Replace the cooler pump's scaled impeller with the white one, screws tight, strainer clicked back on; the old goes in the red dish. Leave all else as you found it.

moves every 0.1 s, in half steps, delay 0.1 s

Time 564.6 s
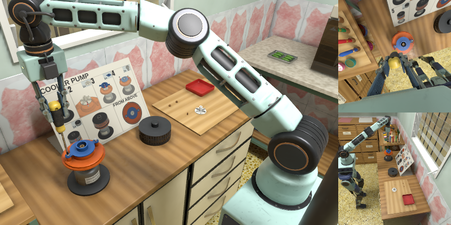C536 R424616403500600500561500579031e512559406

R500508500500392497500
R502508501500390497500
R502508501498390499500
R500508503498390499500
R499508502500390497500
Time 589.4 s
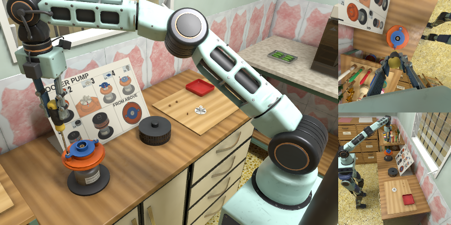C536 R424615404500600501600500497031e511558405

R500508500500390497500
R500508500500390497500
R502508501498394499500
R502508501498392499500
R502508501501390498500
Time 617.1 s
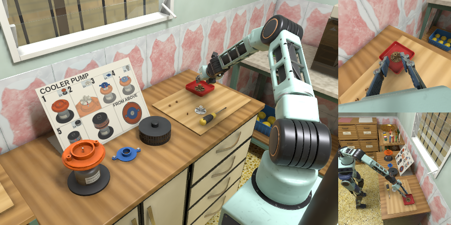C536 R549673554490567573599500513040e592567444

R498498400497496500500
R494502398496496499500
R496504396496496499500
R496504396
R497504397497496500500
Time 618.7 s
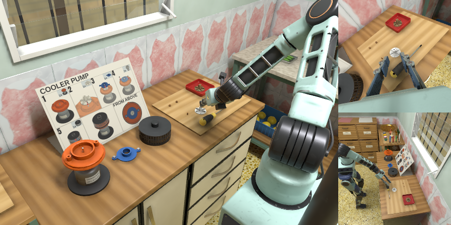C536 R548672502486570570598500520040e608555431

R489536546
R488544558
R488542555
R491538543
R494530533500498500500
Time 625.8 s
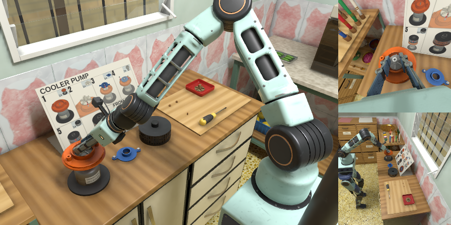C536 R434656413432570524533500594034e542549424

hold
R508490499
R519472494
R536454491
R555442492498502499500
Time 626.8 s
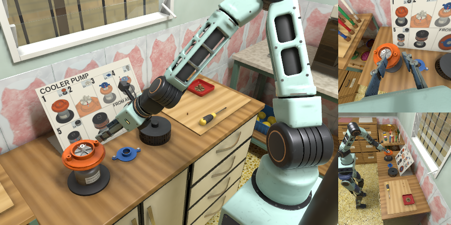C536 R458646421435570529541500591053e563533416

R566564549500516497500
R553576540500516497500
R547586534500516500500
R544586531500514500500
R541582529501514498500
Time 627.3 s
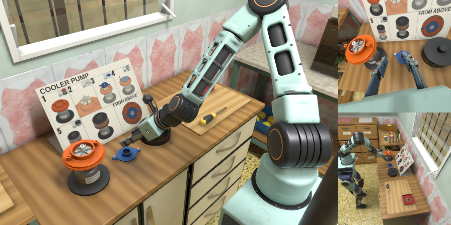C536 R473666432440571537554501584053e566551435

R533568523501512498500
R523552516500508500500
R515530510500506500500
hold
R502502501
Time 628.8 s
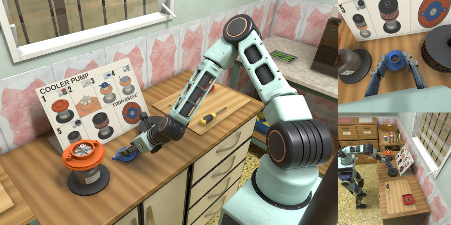C536 R465688444444571542560500580053e556574446

R491514506
R496504502
hold
R500498500502500501460
R500500500500500500460
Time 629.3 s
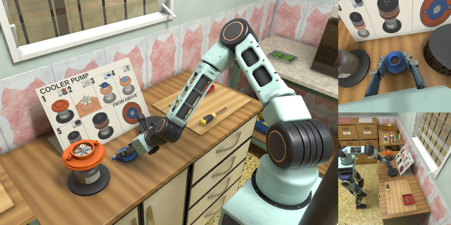C536 R464690445443571542560500580053e555576446

R500500500500500500460
R500500500500500500460
R501500498500500500463
hold
R500500500
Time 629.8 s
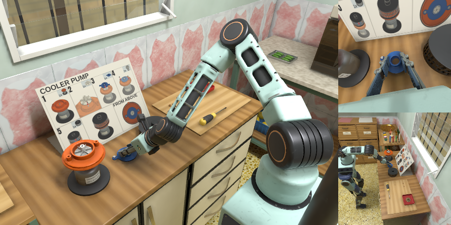C536 R464690445443571542560500580036e555576446

hold
hold
R498476499
R497450498500498500500
R493424493500494500500
R487412488500492500500
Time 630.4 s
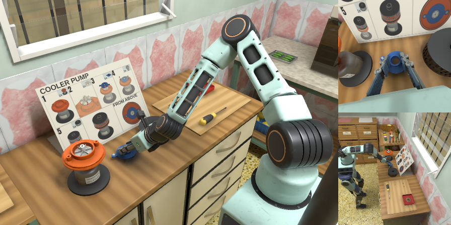C536 R463683444443571541559500581036e557567443

R483402483500490497500
R480400480498488499500
R477398477500488500500
R476402475500488500500
R464420464500486500500
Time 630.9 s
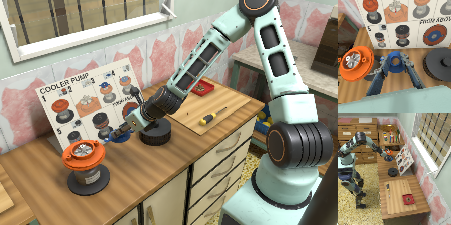C536 R458656439440571535550500586036e561541424

R450440452500486500500
R439470441500486500500
R431492431500486503500
R430502430500488503500e448522507
R433504435500490503500e448522504
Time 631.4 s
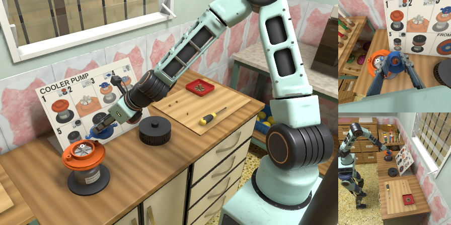C536 R444646423435571527539500592036e551537416

R450502450502490501500e460516501
R466502466
R484500484499496502500
hold
R502500501
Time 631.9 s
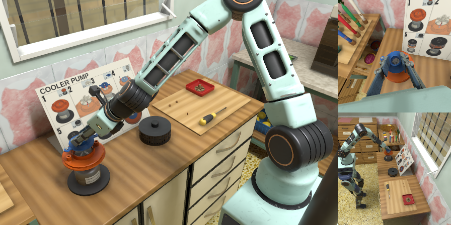C536 R434647413433571523533500594036e545539416

hold
R498502499
R500510497
R501520498500502500500
R500524500
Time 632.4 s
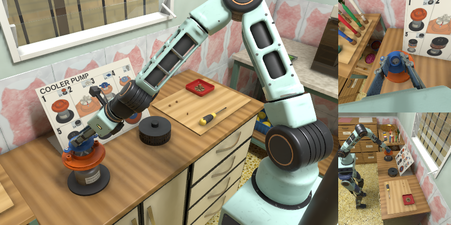C536 R434648413433571523533500594036e544541418

R500522500
R500520500
R500518500
hold
hold
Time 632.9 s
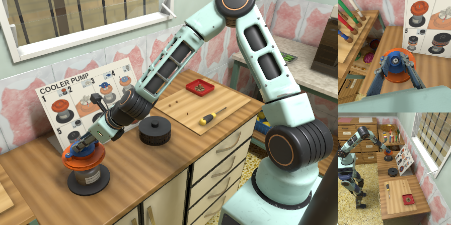C536 R434653413433570524534500594036e541545421

hold
R502506501500500500517
hold
R500502500
hold
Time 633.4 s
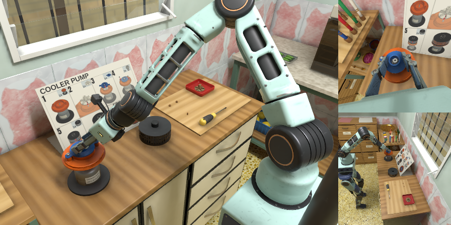C536 R434654413433570524534500594053e542545421

R508490496
R522470493
R540450492497502498516
R558440495495506497500
R571456514489516492500
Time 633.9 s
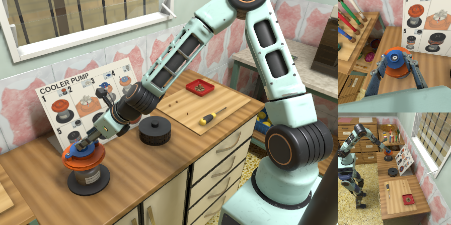C536 R442644412434572524536501593061e551535413

R578486539480530486500
R583510559476540485500e533466454
R582522568476544485500e527488487
R584528575476548483500e524500507
R585528573478548482500e521508522
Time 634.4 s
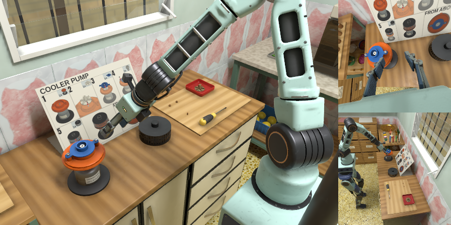C536 R464646427454585528567512573070e560527404

R585530570483548483500e519512528
R584530572486550482500e513514529
R585530573488554482500e507516527
R584528572492554484500e503514524
R585528570496552485500e497514522
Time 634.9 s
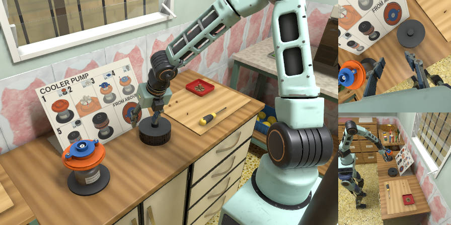C536 R487654447482593531594507533070e564530411

R586526572499552484500e493516524
R586528572502554484500
R583528569503552485500
R585526570508552486500
R585526573510552485500
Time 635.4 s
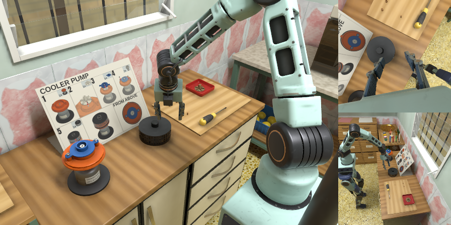C536 R510662467511594533598494484070e561536418

R582526571515550486500
R584526572518550486500
R582524568519548487500e482538536
R580524567521546488500
R567522558520538490500
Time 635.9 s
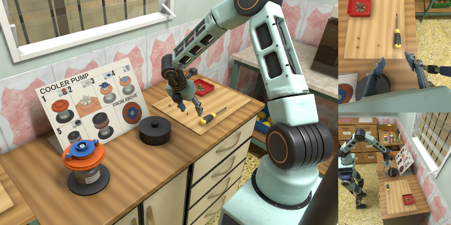C536 R532669486538585535579489440070e556545427

R550516543516528492500
R529508525511516495500
R512502511507506497500
hold
hold
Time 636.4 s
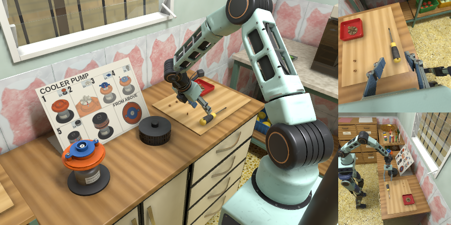C536 R539671492547581536569491428070e553550431

hold
R508516503
R514534508500498500500
R523552512498496499500
R527556514500496500500
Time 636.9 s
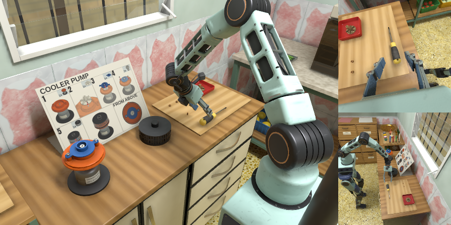C536 R542678494547580536570491429069e553553433

R524552515
R518540513500498500500
R515532510
R513526509
R509514504
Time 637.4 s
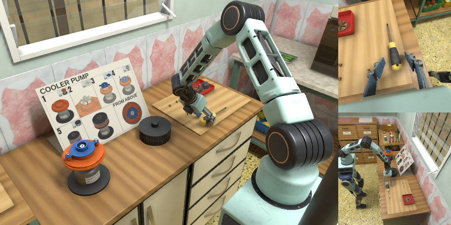C536 R547689497547580537571491430070e553560438

hold
R498500499
R498500499500500500460
R500500500500500500460
R500500500500500500460
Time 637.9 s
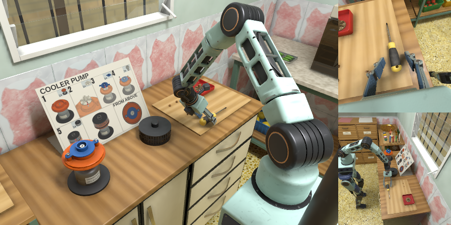C536 R548689497547580537571491430062e553560438

R500500500500500500460
R500500500500500500460
R500500500500500500464
hold
hold
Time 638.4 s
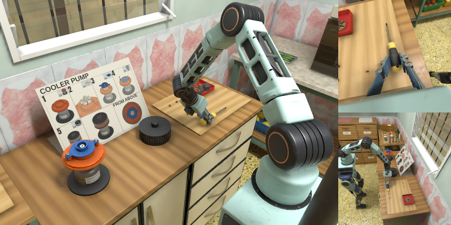C536 R548689497547580537571491430033e553560438

hold
hold
R500476500497498505500
R501452498493498510500
R504438498487500522500e576446480
R502438497476498534500
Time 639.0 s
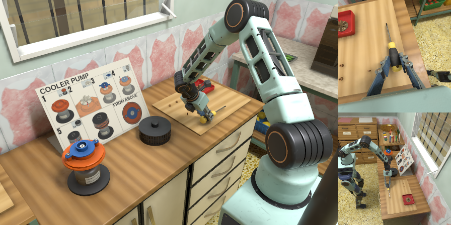C536 R548683497542584534572492431033e561553435

R503436500469498540500
R501436498467498543500
R498438499464496540500
R499442502460494538500
R497448500459494537500
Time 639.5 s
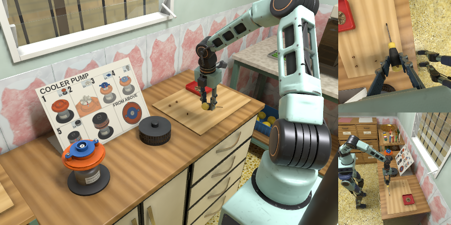C536 R548665496507600506576499435033e590550433

R496452499459494537500e571568531
R494458498457494536500e564592541
R497464498456494535500e548612547
R497474498456494535500e525622547
R497480498457494533500e491618550
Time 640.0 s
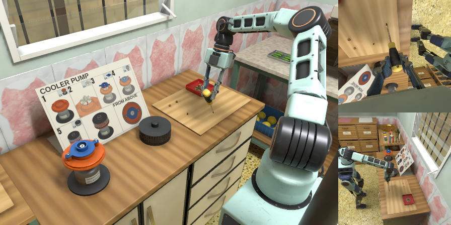C536 R547653496476591468580500440033e604574443

R494488498456494530500
R492496497460494528500
R493504495470496521500e445590529
R497514493481498513500e456558517
R499516494487498508500e451528510
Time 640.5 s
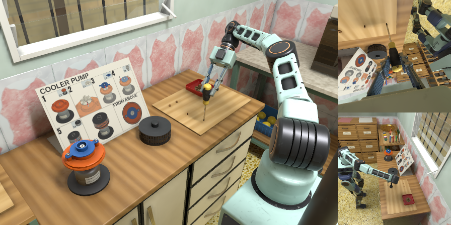C536 R546651496458567439582500443033e592598452

R500522500e461516507
R500524500
R501520498
hold
R499520502
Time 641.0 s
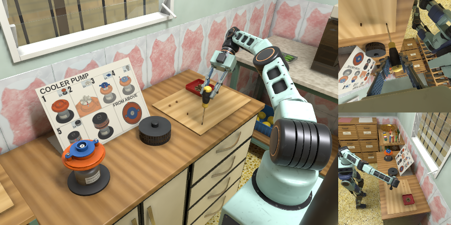C536 R546653495456563437583501444033e587600453

hold
hold
R499518502500500497504
R499516502
R497516500503500495500
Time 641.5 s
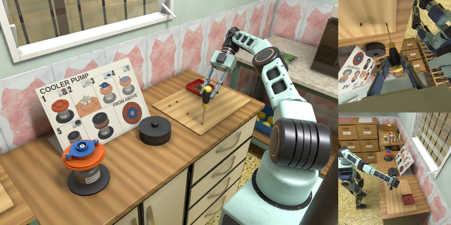C536 R546653495456563436583501444033e586600453

R497518500507500493500
R499518502514500488500e545460485
R500518503520502482490e557446482
R503518502528502478500e566438476
R504518501532500476500e564442472
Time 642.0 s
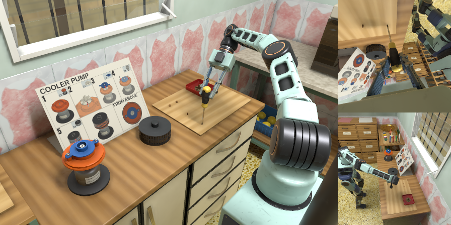C536 R545653495461572443583501444033e597588450

R503520500535500471500e555440468
R503520500535500471500
R503522500537500470500
R503522500537500470500
R504522498533500472500
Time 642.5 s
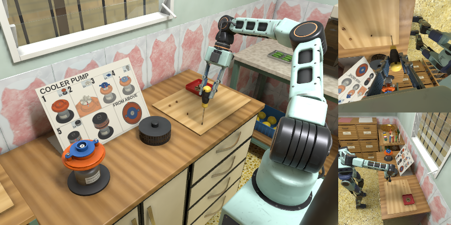C536 R544652494479594472582502443033e606569440

R504524498531500473500
R504524498526500477500
R502524497522498479500
R501524498514498483500
R503524500509500487500
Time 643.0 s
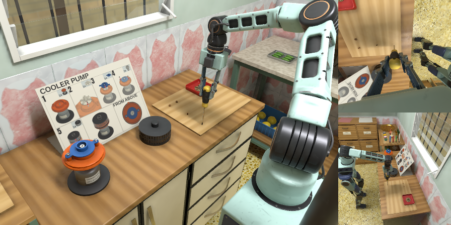C536 R544652493495600497583502444032e603555433

R504524501504500491500
R507524500
hold
hold
R504502498499498494500
